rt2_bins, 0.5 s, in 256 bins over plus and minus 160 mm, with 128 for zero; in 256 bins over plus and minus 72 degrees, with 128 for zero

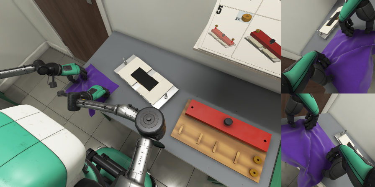R 405 193 15, 1 -3 -100, 99 17 0, 37, tips 14 17 125, 21 70 126, 4 69 126, -13 69 122, -28 70 109. L 442 366 16, 3 3 -100, -85 52 -1, 34, tips 14 -21 125, 21 -73 126, 4 -69 125, -12 -69 122, -27 -72 109. Base. Camera 250 -245 783, 33 31 -89, 52 -85 -10

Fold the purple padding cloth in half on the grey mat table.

0 133 128 128 128 128 128 226 129 141 126 128 124 127 128 127 127 128 127 128 128 126 128 133 125 128 128 128 128 232 129 114 125 128 132 126 128 129 127 128 130 128 128 132 128 128 128 128
